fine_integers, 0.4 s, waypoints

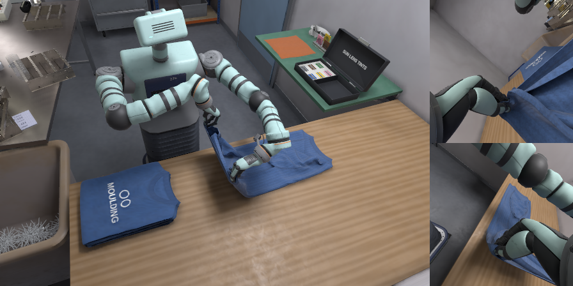R 384 111 206, -8 -29 -95, 27 92 -30, 0, tips 10 34 104, 18 37 104, 3 42 105. L 669 111 206, 7 -40 -91, -19 89 -40, 0, tips 11 -32 105, 18 -41 105, 4 -43 105. Base. Camera 1125 -154 985, -61 25 -75, 35 94 3
38379,11106,20649,-4310,-30336,4716,0,1019,3398,10431,1774,3731,10381,324,4216,10514,66944,11122,20604,-3164,30248,-6410,0,1146,-3238,10503,1821,-4092,10512,405,-4311,10537,0,0,0

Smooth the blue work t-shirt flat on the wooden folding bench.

37777,11160,20700,-4291,-30287,4821,4,1831,7113,8148,1458,1630,9021,440,2935,9757,67513,11222,20652,-3152,30171,-6459,0,1885,-7199,8039,1407,-1564,8928,423,-3004,9742,0,-11,0
